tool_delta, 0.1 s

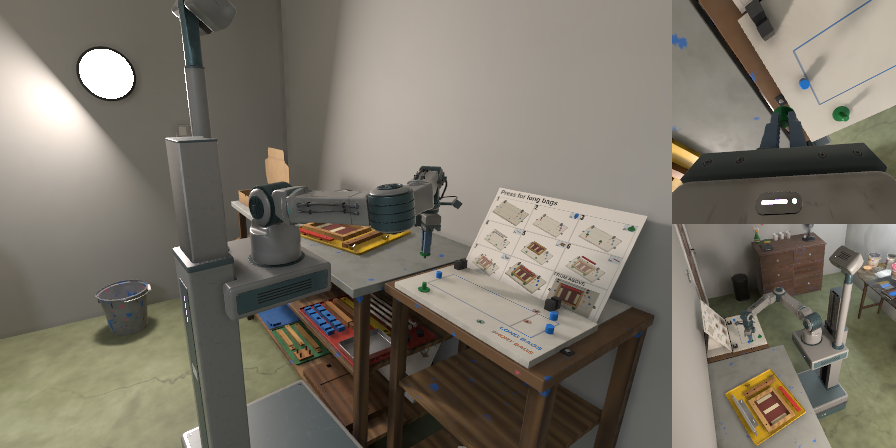R 280 421 1108, 0 100 0, 9 0 -100, 12. Base. Camera 522, 0 29 96, 100 1 0

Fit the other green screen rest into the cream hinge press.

R510562500499500500488 B500500500
